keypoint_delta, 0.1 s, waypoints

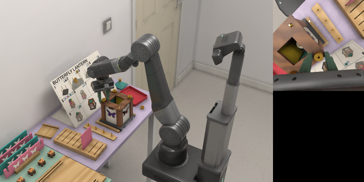R -173 1212 1581, 0 100 0, -92 0 -39, 34. Base. Camera 1378, 0 59 81, 100 -1 0

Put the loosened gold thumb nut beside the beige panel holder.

R500500500504500473496501526 B501501500
